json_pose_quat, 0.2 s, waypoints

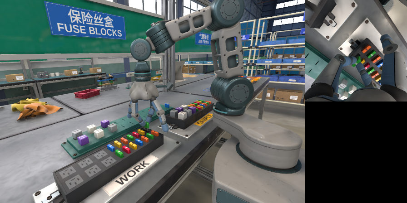R 435 125 90, 0 0 -100, 5 100 0, 4, tips 0 -11 157, 98 0 155, 0 12 157, -98 0 156. Base. Camera 69 504 326, 62 -73 -29, -77 -64 -4
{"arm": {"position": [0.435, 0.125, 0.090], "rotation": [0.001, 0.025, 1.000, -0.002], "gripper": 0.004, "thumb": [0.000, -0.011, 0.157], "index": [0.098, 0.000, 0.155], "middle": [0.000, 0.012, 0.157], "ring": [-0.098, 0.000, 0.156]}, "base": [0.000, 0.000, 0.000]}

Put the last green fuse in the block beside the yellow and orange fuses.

{"arm": {"position": [0.435, 0.126, 0.078], "rotation": [0.001, 0.025, 1.000, 0.008], "gripper": 0.000, "thumb": [0.000, -0.001, 0.152], "middle": [0.000, -0.003, 0.149]}}
